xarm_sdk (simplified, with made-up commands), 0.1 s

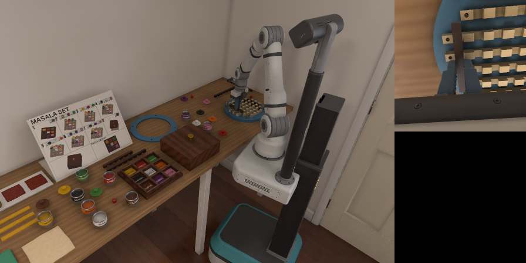R 378 -279 929, 1 0 -100, -26 -97 0, 11. Base. Camera -232 1211 1859, 42 -70 -58, -84 -54 5
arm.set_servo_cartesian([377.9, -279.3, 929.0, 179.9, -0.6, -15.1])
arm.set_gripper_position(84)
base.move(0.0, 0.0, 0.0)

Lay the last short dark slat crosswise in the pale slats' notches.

arm.set_servo_cartesian([378.5, -279.3, 915.8, 179.9, -0.6, -15.0])
arm.set_gripper_position(0)
